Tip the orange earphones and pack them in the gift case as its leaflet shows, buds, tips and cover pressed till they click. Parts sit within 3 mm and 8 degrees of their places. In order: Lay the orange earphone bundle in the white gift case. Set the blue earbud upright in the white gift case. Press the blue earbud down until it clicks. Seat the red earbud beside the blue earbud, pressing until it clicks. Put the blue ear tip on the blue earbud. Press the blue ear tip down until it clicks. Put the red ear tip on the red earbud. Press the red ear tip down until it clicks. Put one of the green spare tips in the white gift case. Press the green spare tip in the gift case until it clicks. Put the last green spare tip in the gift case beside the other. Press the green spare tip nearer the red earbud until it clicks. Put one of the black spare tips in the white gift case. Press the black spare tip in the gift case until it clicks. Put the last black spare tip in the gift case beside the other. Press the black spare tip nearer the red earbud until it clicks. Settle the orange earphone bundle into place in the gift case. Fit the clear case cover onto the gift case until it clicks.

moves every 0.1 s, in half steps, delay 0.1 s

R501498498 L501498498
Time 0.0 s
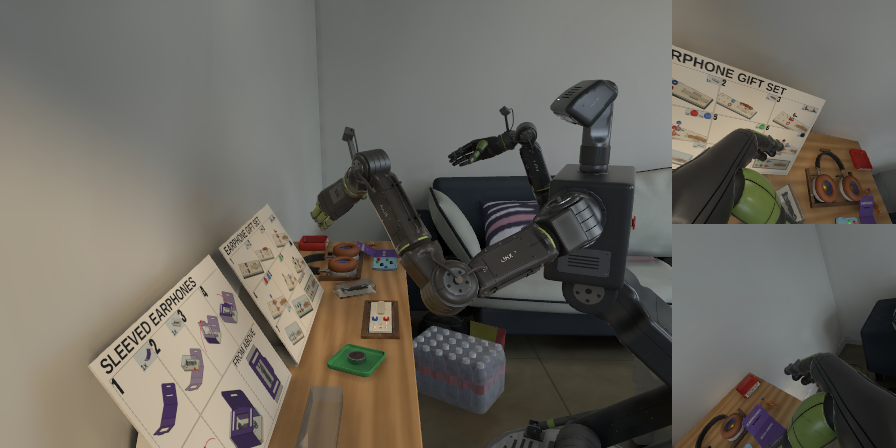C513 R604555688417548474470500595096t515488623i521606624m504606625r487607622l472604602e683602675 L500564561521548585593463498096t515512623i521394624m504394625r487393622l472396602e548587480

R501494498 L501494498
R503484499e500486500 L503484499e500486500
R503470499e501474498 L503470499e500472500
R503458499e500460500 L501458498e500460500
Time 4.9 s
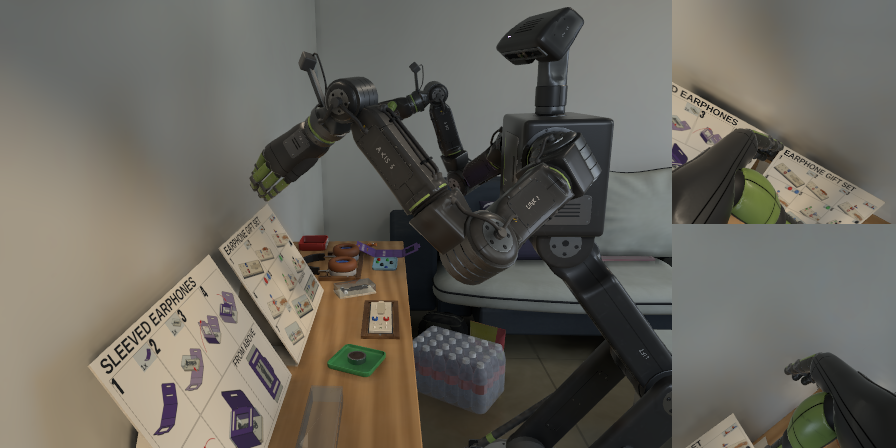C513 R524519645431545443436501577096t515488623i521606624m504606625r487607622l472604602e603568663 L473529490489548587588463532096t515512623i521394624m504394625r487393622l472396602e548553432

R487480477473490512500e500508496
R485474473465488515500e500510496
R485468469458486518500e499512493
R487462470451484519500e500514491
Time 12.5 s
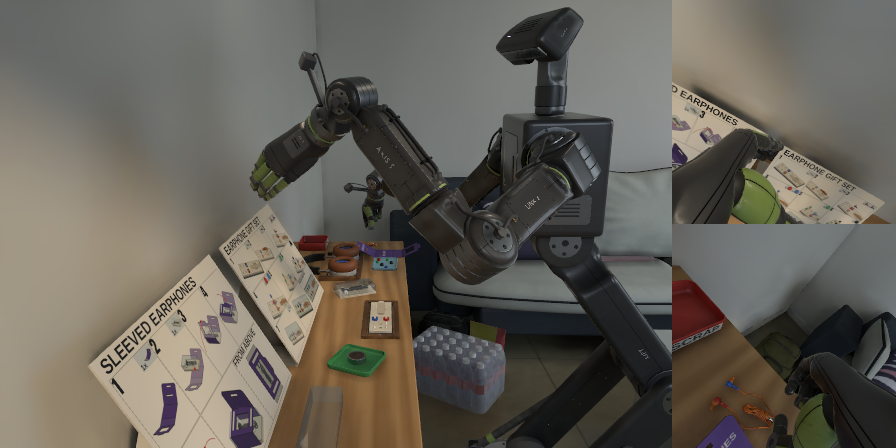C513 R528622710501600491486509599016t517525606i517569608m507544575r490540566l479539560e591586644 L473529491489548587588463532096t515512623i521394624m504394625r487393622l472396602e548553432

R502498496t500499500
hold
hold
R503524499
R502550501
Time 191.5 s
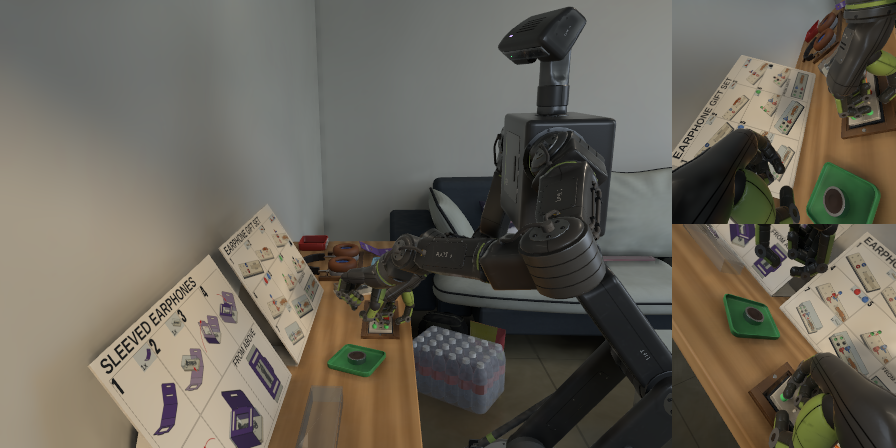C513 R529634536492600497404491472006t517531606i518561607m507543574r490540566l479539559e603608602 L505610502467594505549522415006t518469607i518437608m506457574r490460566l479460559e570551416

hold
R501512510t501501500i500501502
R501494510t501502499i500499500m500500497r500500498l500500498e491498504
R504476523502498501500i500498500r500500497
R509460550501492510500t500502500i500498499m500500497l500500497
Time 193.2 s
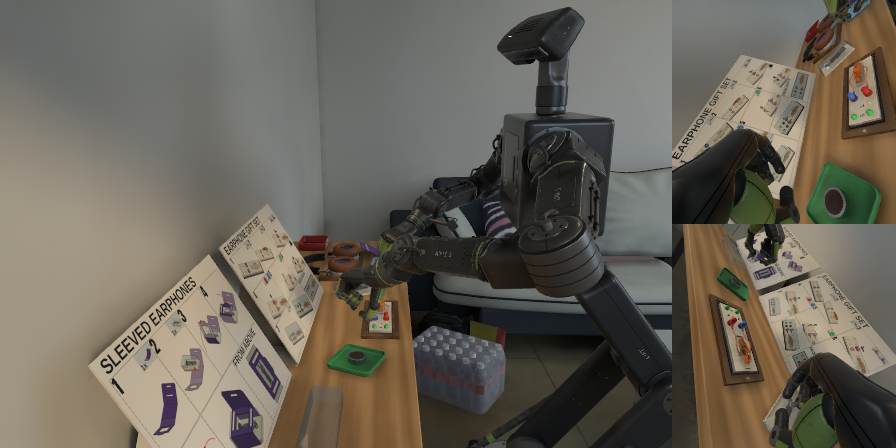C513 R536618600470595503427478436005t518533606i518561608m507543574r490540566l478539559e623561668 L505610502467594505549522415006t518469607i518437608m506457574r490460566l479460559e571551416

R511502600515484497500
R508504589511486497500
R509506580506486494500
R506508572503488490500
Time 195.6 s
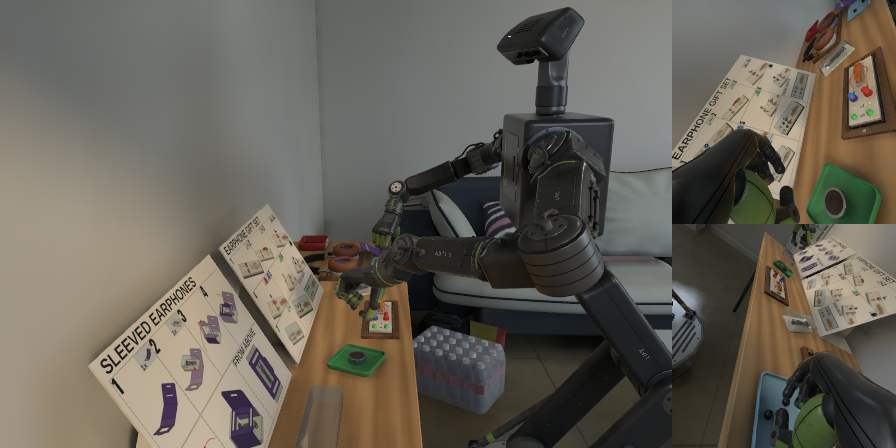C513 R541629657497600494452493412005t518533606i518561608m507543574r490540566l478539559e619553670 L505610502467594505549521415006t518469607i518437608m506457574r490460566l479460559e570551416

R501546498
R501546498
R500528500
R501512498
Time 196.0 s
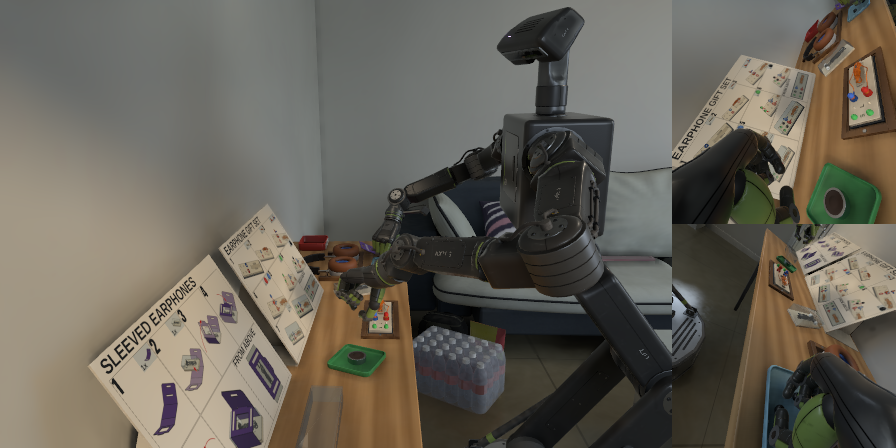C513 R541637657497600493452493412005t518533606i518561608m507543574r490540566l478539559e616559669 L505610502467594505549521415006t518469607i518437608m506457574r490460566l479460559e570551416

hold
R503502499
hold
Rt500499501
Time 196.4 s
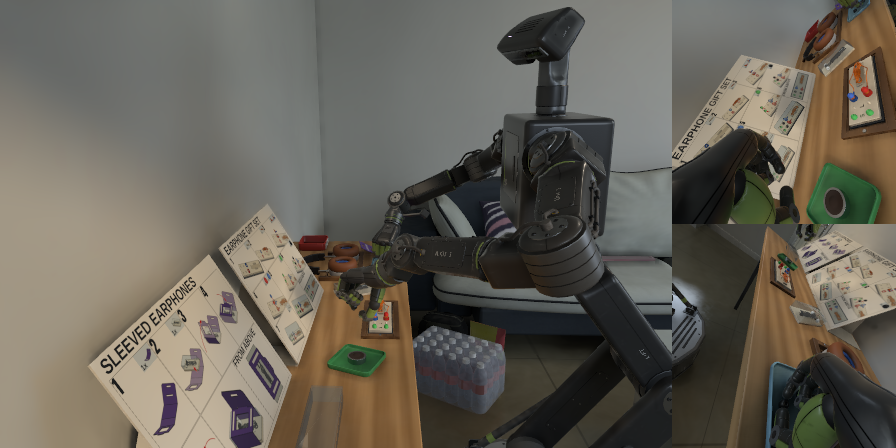C513 R541638657497600494452493412004t518533606i518561608m507543574r490540566l478539559e616559669 L505610502467594505549521415006t518469607i518437608m506457574r490460566l479460559e570551416

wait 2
R503498499i499500500
R501496498t499499502
R499496497
R498496495
R500500496i500499500
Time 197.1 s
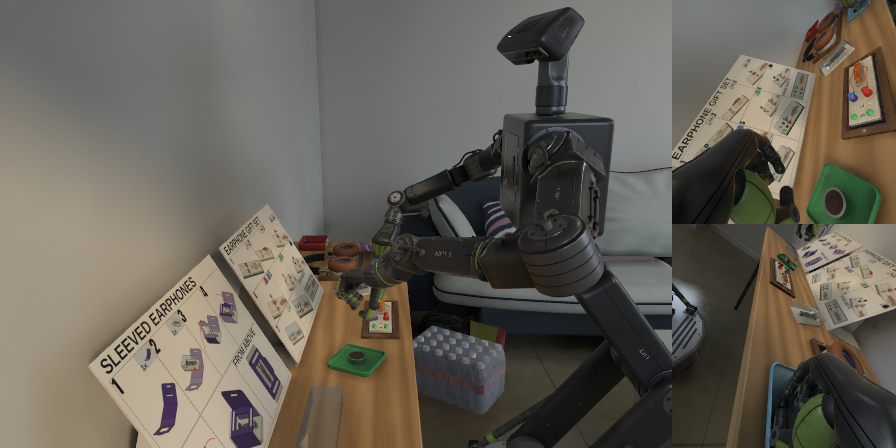C513 R541637657497600494452493412005t517533607i518561608m507543574r490540566l478539559e616558669 L505610502467594505549521415006t518469607i518437608m506457574r490460566l479460559e570551416

R501502498
hold
Rt501499500
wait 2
R501500498t501504500i501495500
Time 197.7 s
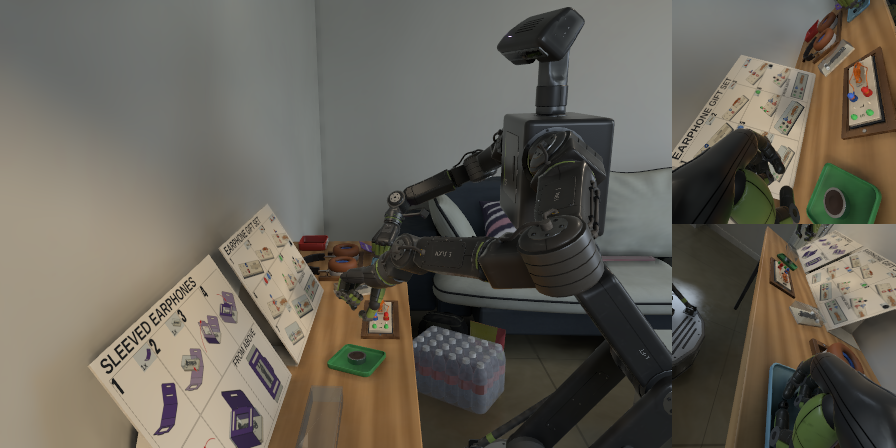C513 R541637657497600494452493412005t517533606i518561608m507543574r490540566l478539559e616559669 L505610502467594505549521415006t518469607i518437608m506457574r490460566l479460559e570551416

Rt500505500
Rt500504500i501495500
Rt500500499i500498499
Rt500500499i500498498m500500498r500500498l501500499
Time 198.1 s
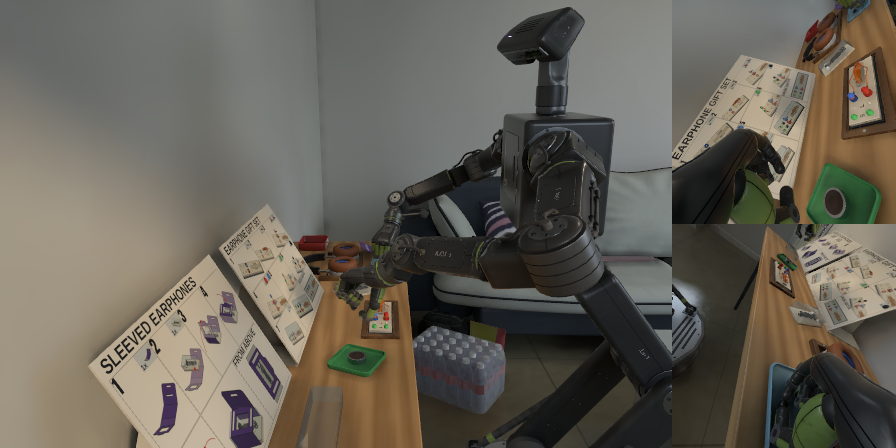C513 R541637657497600494452493412001t517535607i519557609m507543574r490540566l478539559e616559669 L505610502467594505549521415006t518469607i518437608m506457574r490460566l479460559e570551416

Rm500500497r500500497l501500497
Rt501502499i501498499m500500497
Rm500500497r500501498
hold
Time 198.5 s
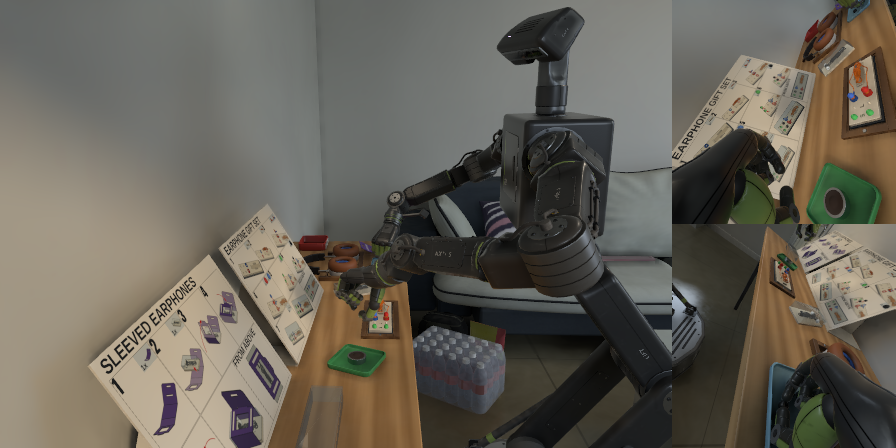C513 R541638657497600494452493412001t517535606i519557608m507544570r491540563l479539556e616559668 L505610502467594505549521415006t518469607i518437608m506457574r490460566l479460559e570551416

Rm500500498r499501498l500501499
hold
hold
R501486498
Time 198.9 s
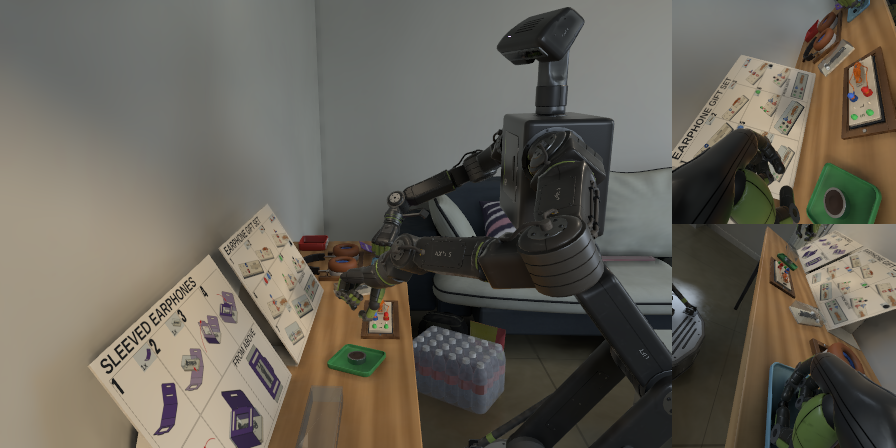C513 R541638657497600494452493412000t517535606i519557608m507544569r490541561l479540555e616559668 L505610502467594505549521415006t518469607i518437608m506457574r490460566l479460559e570551416

R501472494502502501500
R496464466504514509500
R490464431505524516500
R490464415506530519500
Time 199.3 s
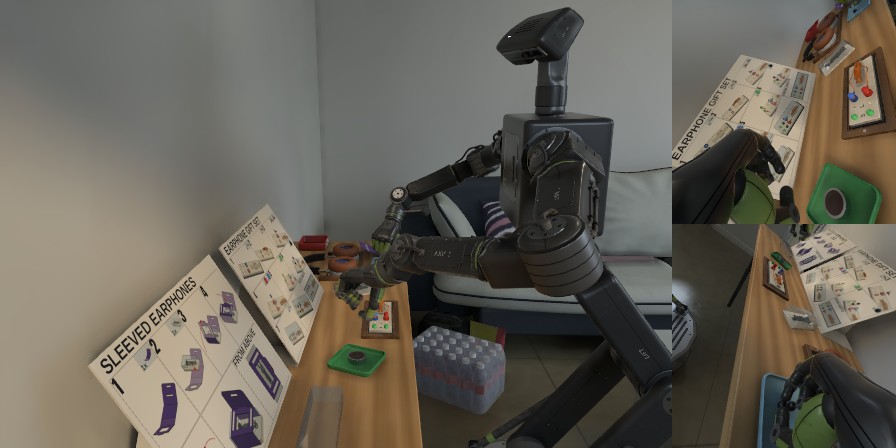C513 R539632650491600497445492417000t518535606i519557608m507544569r490541561l479540555e621552671 L505610502467594505548521415006t518469607i518437608m506457574r490460566l479460559e570551416

R490466415505530521500
R492472432502524517500
R493478450500518512500
R494482460501514510500
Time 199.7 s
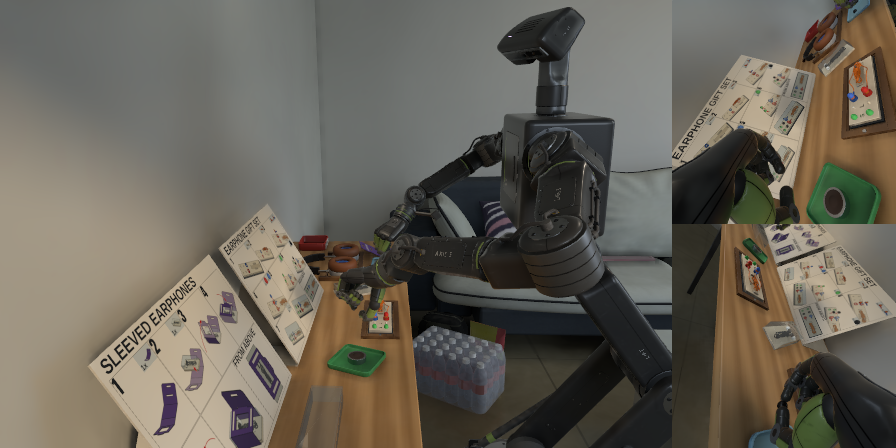C513 R537626635479598503431488428000t518535606i519556608m507544569r490541561l479540555e625546672 L505610502467594505549521415006t518469607i518437608m506457574r490460566l479460559e570551416

R496486461501512510500e495490502
R497486460500512509500
R496486457498512508500
R496490457499514506500
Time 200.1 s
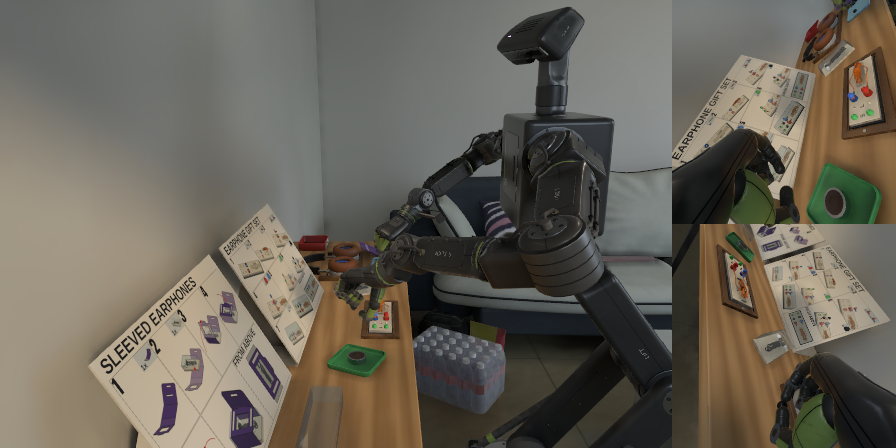C513 R536623627474596506426484435000t518535606i519556608m507544569r490541561l479540555e625546672 L505610502467594505549521415006t518469607i518437608m506457574r490460566l479460559e570551416

R495488459501514507500
R494488458501516507500
R489490441493522505500
R485494423485528503500e491588470
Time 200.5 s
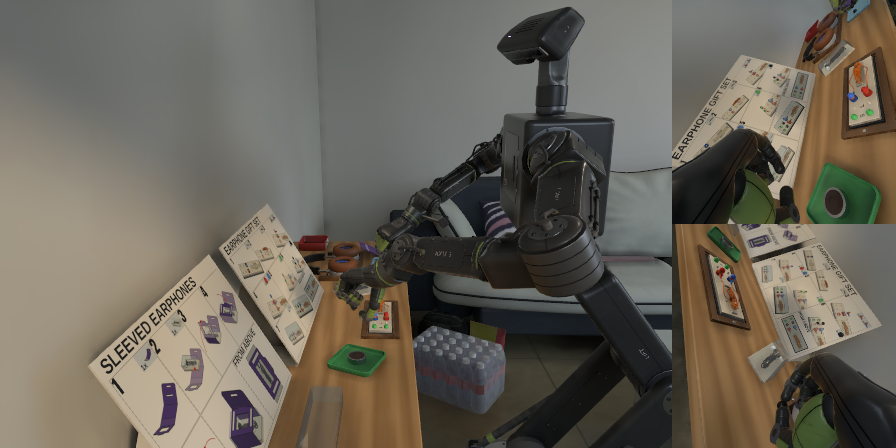C513 R534621617470595508419479446000t518535606i519556608m507544569r490541561l479540555e625556669 L505610502467594505549521415006t518469607i518437608m506457574r490460566l479460559e570551416

R482496412480530503500e486604456
R482496408480532503500e485614439
R484498409480532503500e483618422
R484498409480532503500e483614411
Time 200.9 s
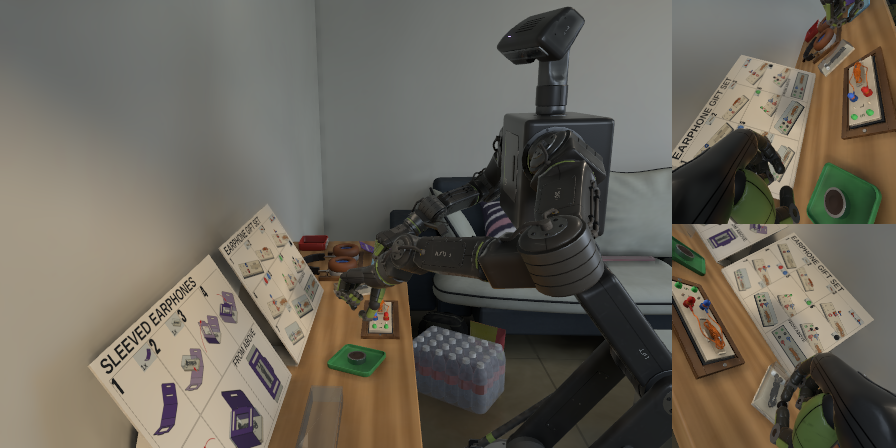C513 R529621597470595501409471470000t518535606i519556608m507544569r490541561l479540555e622579657 L505610502467594505549521415006t518469607i518437608m506457574r490460566l479460559e570551416

R484500409480532503500e481606398
R485500407481532501500
R484504409486532497500
R483508411491532491500
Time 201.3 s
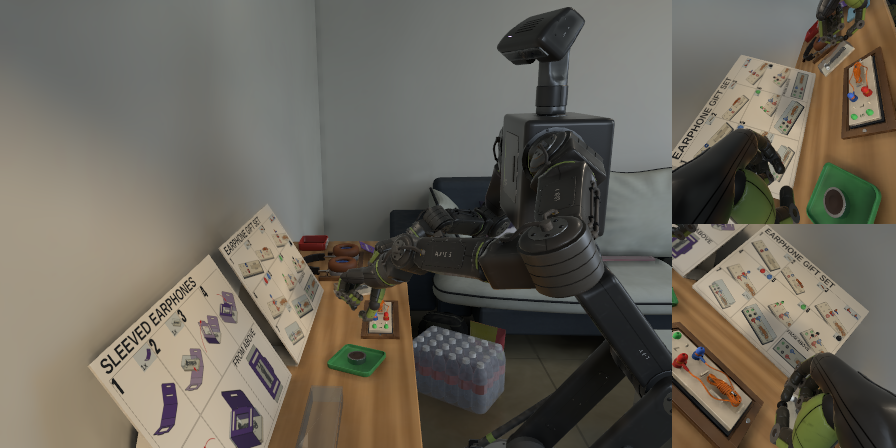C513 R526621577470595496405469497000t518535606i519556608m507544569r490541561l479540555e617601633 L505610502467594505549522415006t518469607i518437608m506457574r490460566l479460559e570551416

R480510412496532486500
R480510412498532483500e435530378
R482510412499532481500e424510394
R481512414500532479500e431500389
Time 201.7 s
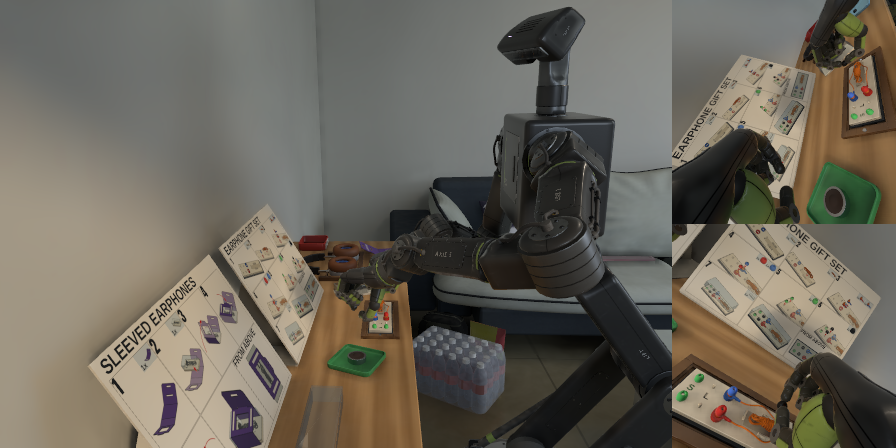C513 R522624558481598500404481521000t518535606i519556608m507544569r490541561l479540555e604608606 L505610502467594505549522415006t518469607i518437608m506457574r490460566l479460559e570551416

R481512414500530479500e434490388
R483512418501528482500e427478412
R490520447500520488500e442478461
R498530483e469488503
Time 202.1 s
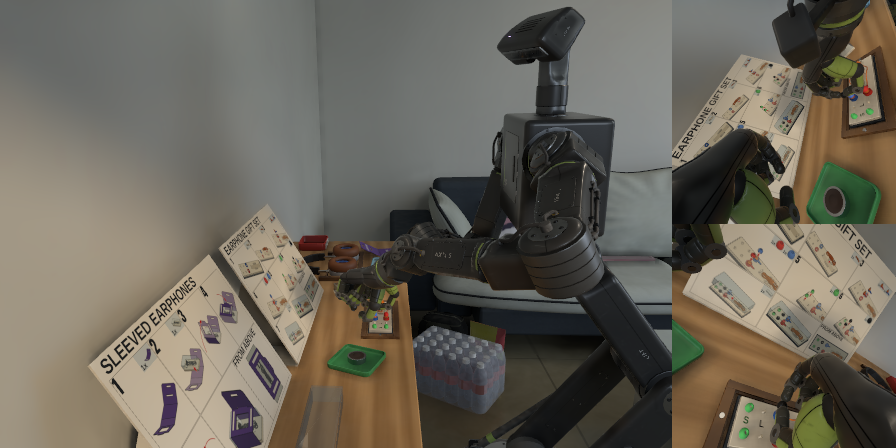C513 R519627541494600503408493540000t518535606i519556608m507544569r490541561l479540555e590604588 L505610501467594505549522415006t518469607i518437608m506457574r490460566l479460559e570551416

R501524503e490496515
hold
hold
hold
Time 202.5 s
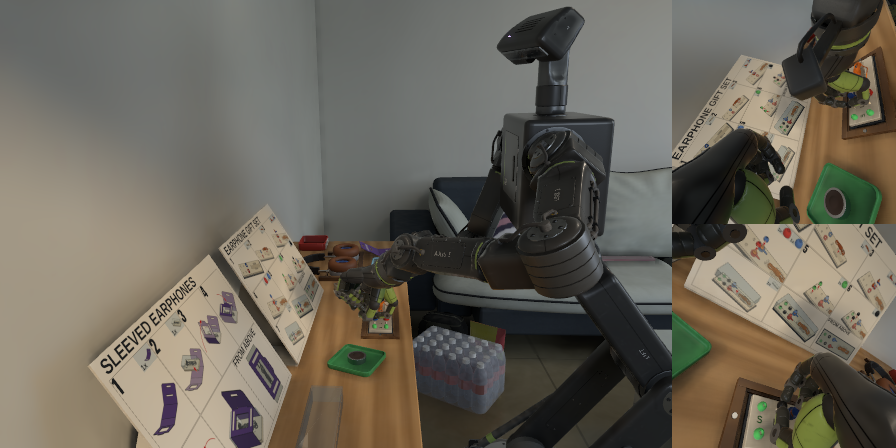C513 R519631542494600503409493540000t518535606i519556608m507544569r490541561l479540555e589604591 L505610502467594505548522415006t518469607i518437608m506457574r490460566l479460559e570551416

R503504504e496500507
R502508508e492498514
R502510508e490496515
R501508503e490496510
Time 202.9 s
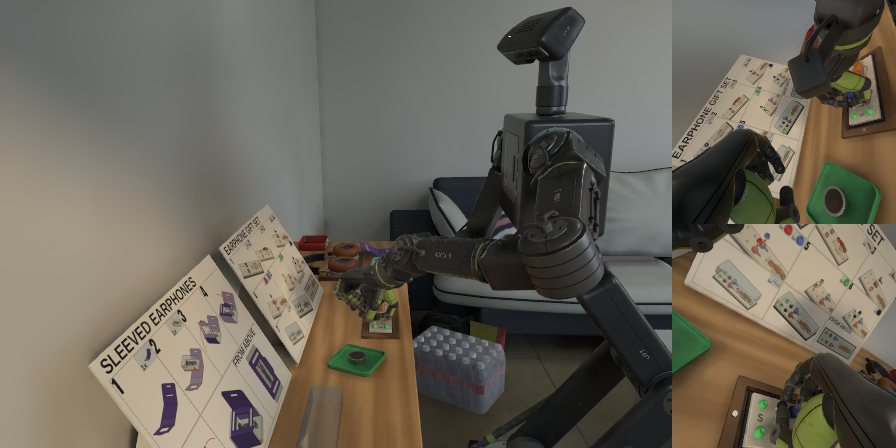C513 R519632542494600503409493540000t518535606i519557608m507544569r490541561l479540555e588604593 L505610502467594505549522415006t518469607i518437608m506457574r490460566l479460559e570551416

R502508501e495498504
R502508501
hold
hold
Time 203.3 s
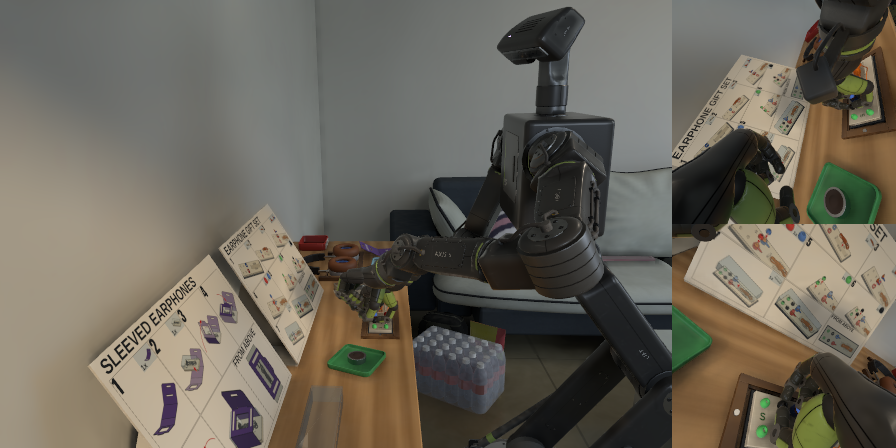C513 R519634542494600503409493540001t518535606i519557608m507544569r490541561l479540555e587603594 L505610502467594505548522415006t518469607i518437608m506457574r490460566l479460559e570551416

hold
hold
R503502504
hold
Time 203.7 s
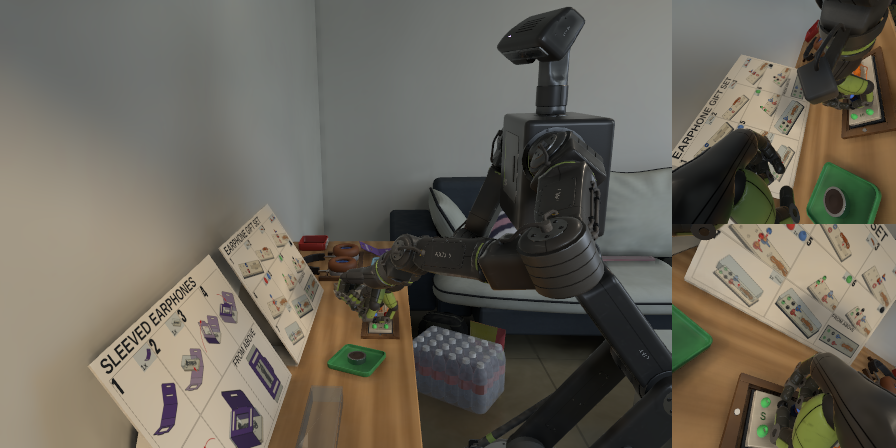C513 R519634542494600503409493540001t518535606i519557608m507544569r490541561l479540555e588604594 L505610502467594505549522415006t518469607i518437608m506457574r490460566l479460559e570551416

R501502503
R501502503
hold
hold
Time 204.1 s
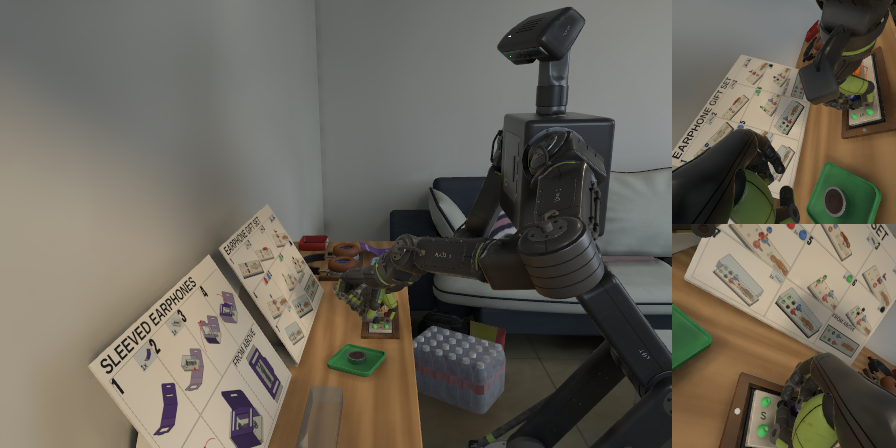C513 R519634542494600503409493540001t518534606i519557608m507544569r490541561l479540555e588604594 L505610502467594505549522415006t518469607i518437608m506457574r490460566l479460559e570551416

Ri500499500
Rt499500500i500499500
Rt500498500i500502500
Rt500495501i500504500
hold
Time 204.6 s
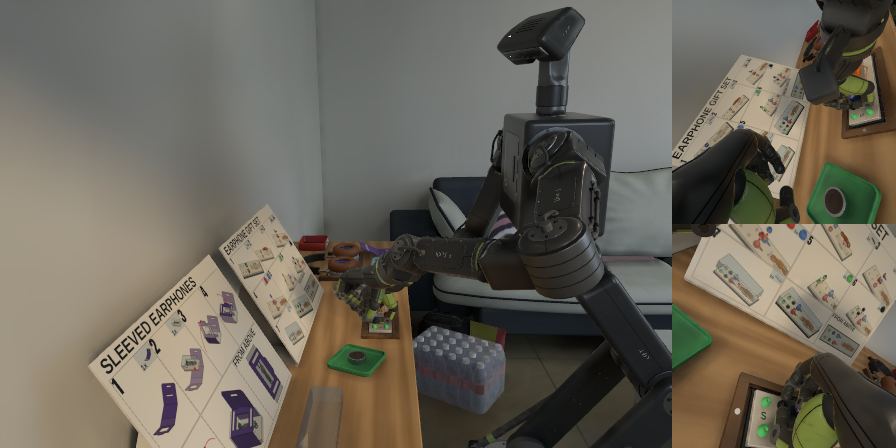C513 R519635543494600503409493540003t518533606i519558608m507544569r490541561l479540555e588604594 L505610502467594505549522415006t518469607i518437608m506457574r490460566l479460559e570551416

Rt500498500
R504492502t500499500
R504480502
R504476500499500497500t500501500i500501500m500500501r500500501l500500501
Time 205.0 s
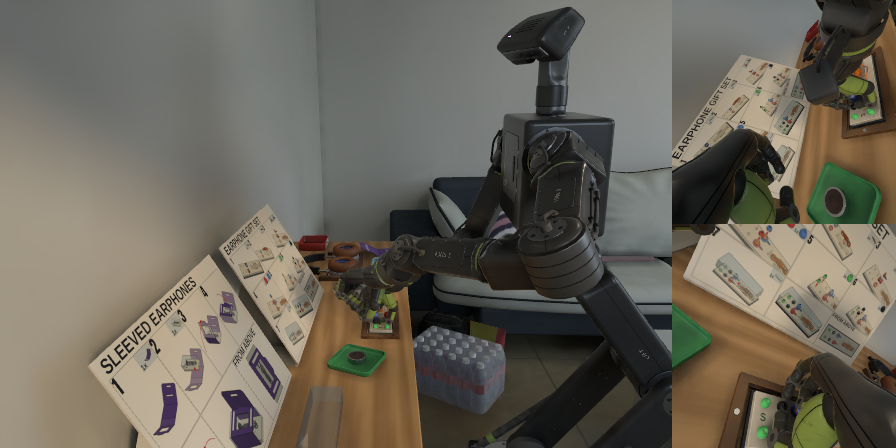C513 R519634543494600503409494540007t518530606i519561608m507544569r490541561l479540555e588603594 L505610502467594505549522415006t518469607i518437608m506457574r490460566l479460559e570551416

R507480495496500491500i499502500m500500503r500500502l500500502e485494494
R512488491491500484500m500500504r500499503e478488499
R517494489489500478500t499500500m500500504r500499503l500500502e473486503
R516498493492500482500r500500502e478488502
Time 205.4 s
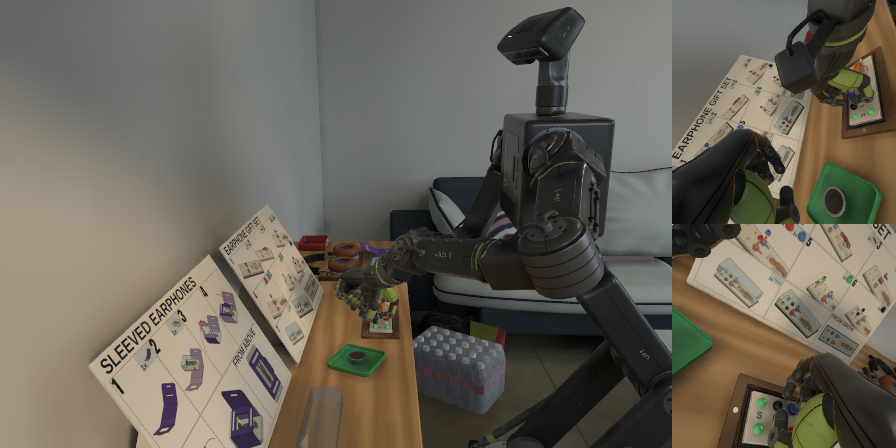C513 R521631541503600499408503540007t518532606i518563608m507543572r490541563l478540557e584601594 L505610502467594505549522415006t518469607i518437608m506457574r490460566l479460559e570551416

R509498496496500491500r500500502
Rl501499501
hold
hold
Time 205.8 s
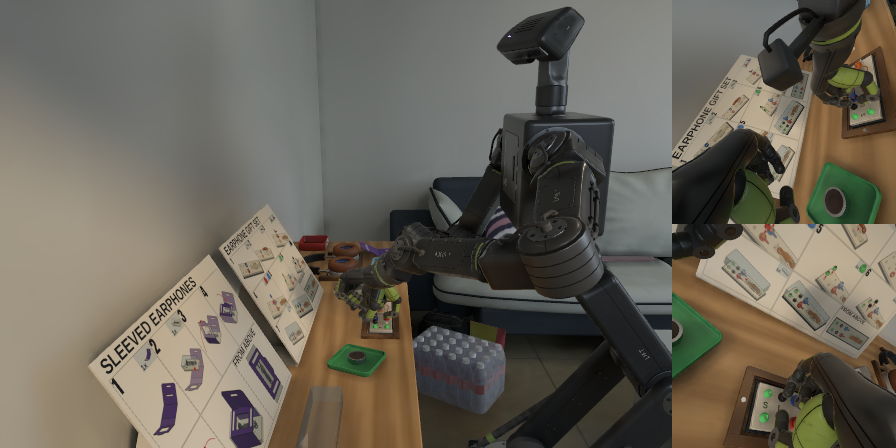C513 R523631540509599496409510540007t517531606i518563608m507543574r490540566l479539559e582601594 L505610502467594505549522415006t518469607i518437608m506457574r490460566l479460559e570551416

Rl500500501
R501498503
R502498505
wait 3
R504506502
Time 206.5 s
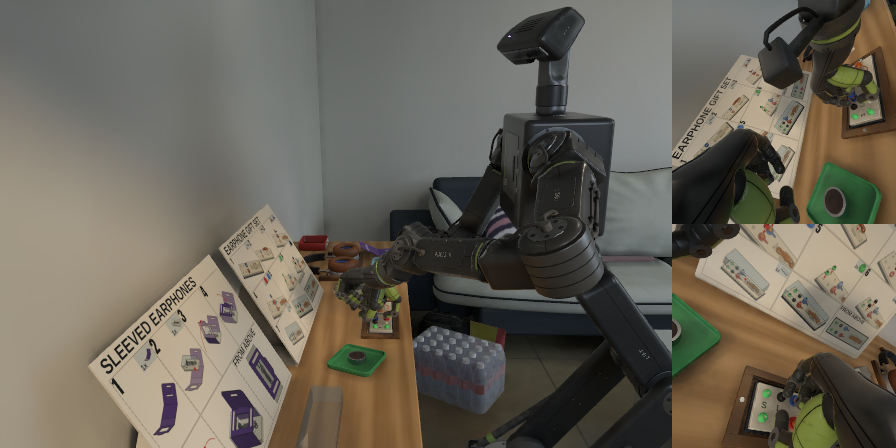C513 R523631540509599496409510540007t517531606i518563608m507543574r490540566l478539560e583601594 L505610502467594505549522415006t518469607i518437608m506457574r490460566l479460559e570551416

R505512503
R504514505
R503512504i499500500
R504514505
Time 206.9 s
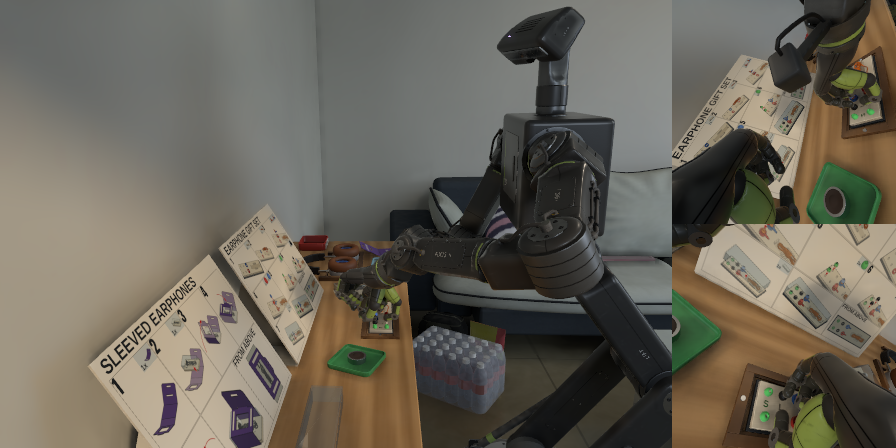C513 R523633541509600496409510540006t517531606i518562607m507543574r490540566l478539560e584601595 L505610502467594505549522415006t518469607i518437608m506457574r490460566l479460559e570551416

R504514505
hold
R507512504i499502503
R507512504500500496500i499503504
Ri499503505
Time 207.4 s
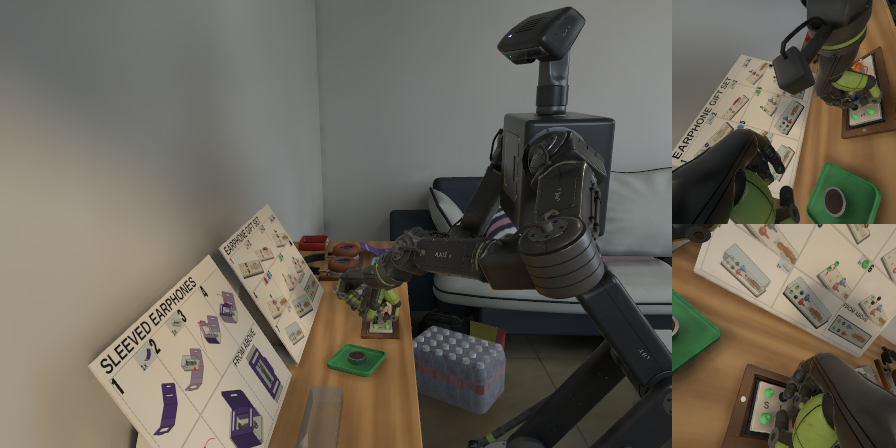C513 R522633541508600496409509540006t517531606i518561605m507543574r490540566l478539560e584602595 L505610502467594505549522415006t518469607i518437608m506457574r490460566l479460559e570551416

Ri498504505
Ri498505505
R508510502i499503503
R508496502t500502500i499500502m499500499r500500499l501500499
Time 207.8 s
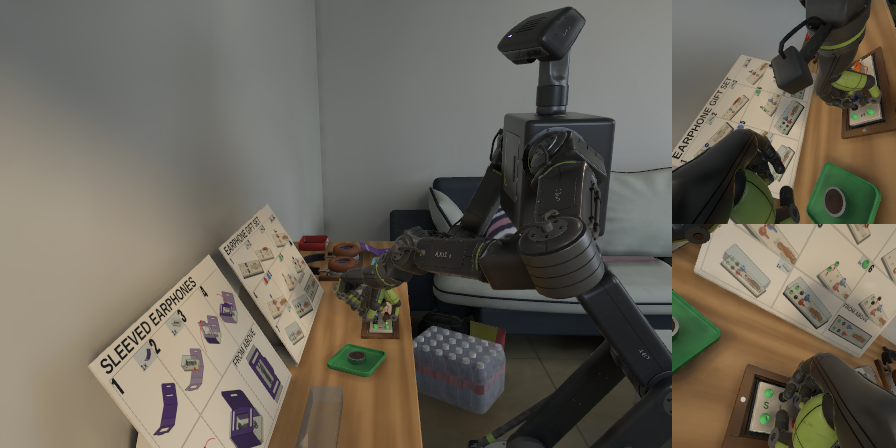C513 R522633541508600496409509540006t517531606i518561606m507543574r490540566l478539560e584602595 L505610502467594505549522415006t518469607i518437608m506457574r490460566l479460559e570551416

R507478508501500498500i500500501m500500497r500500497l501500497
R509464530500494509500i500499500
R510458556501486519500i500500501m500500502r500500501l500500501
R514464574502480526500i500500501m500500502e526500599
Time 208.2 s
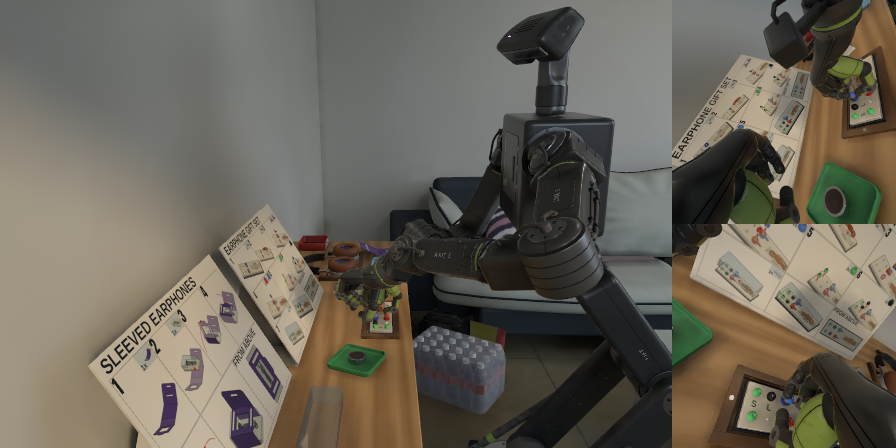C513 R523627547502600497406503535004t518533606i518561608m507543572r490540564l479539558e585602602 L505610502467594505548522415006t518469607i518437608m506457574r490460566l479460559e570551416

R515468581501478530500m500500502e536492613
R514472583501478530500t500499500m500500501e547484615
R514472583501478530500e556476615
R515476586500478530500e563464619
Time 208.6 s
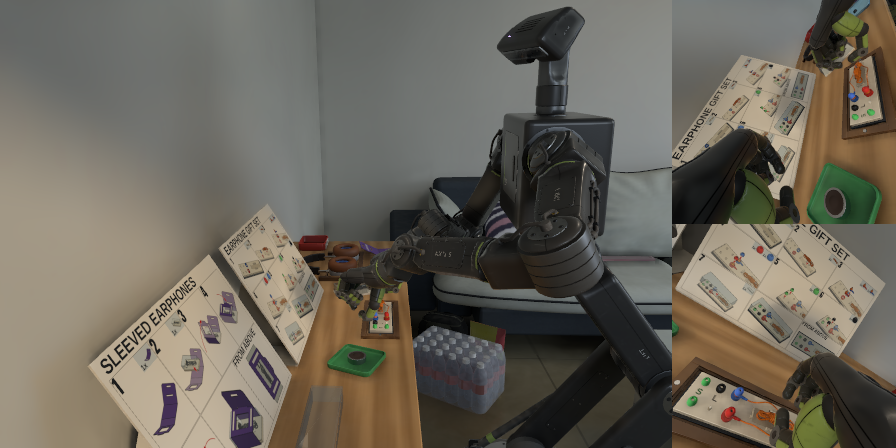C513 R525621565480598496404482519004t517533606i518561608m507543574r490540566l479539559e595599627 L505610502467594505548522415006t518469607i518437608m506457574r490460566l479460559e570551416

R514478590501478528500e567448619
R514484595509476516500e556430613
R511490600515476506500e543414604
R508494605518476501500
